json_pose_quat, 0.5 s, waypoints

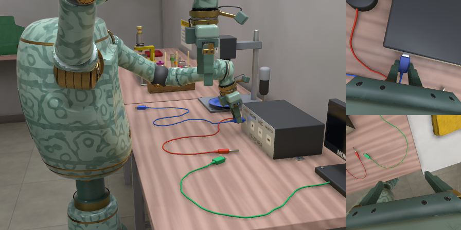R 349 -322 370, 0 0 -100, 0 -100 0, 110. L 556 212 64, 31 4 -95, 15 -99 0, 24. Base. Camera 212 -1271 591, 6 95 -32, 100 -7 -2
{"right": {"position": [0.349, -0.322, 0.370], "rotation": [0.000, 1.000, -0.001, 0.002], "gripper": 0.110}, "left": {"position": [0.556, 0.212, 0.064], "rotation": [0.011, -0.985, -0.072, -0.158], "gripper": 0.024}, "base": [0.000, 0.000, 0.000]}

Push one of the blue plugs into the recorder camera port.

{"right": {"position": [0.350, -0.322, 0.370]}, "left": {"position": [0.573, 0.215, 0.063], "rotation": [0.014, -0.982, -0.072, -0.173], "gripper": 0.000}}
